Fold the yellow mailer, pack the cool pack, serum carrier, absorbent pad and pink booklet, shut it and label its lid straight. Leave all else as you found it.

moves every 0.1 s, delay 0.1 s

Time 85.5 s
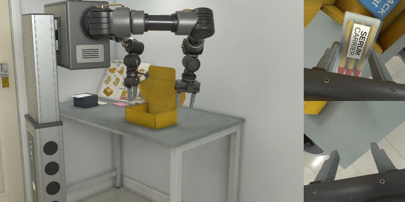C512 R539594671488598513597509525060e549495608 L476601743500600500459500409056e443505786

L551505450500525499500
L538523463500519499500
L523541477500511500500
L508549492
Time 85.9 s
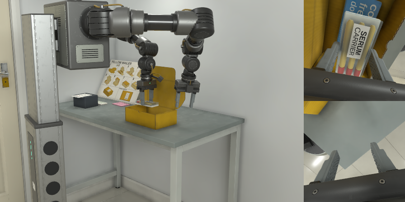C512 R539594671488598513597509525060e549495608 L495604724500600500431500427056e463507767

L501543499500501499500
L499528502
L499516501
L500506500
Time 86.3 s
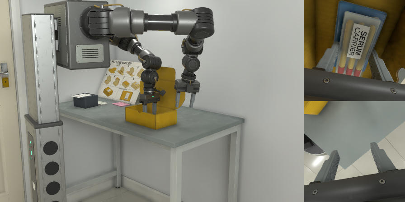C512 R539594671488598513597509525060e549495608 L497621722500600499428500430056e465519761

L499502500500500500511
hold
hold
hold
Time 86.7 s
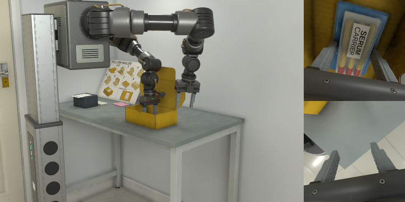C512 R539594671488598513597509525060e549495608 L497623721500600500428500430067e464520761

L500500500
hold
hold
hold
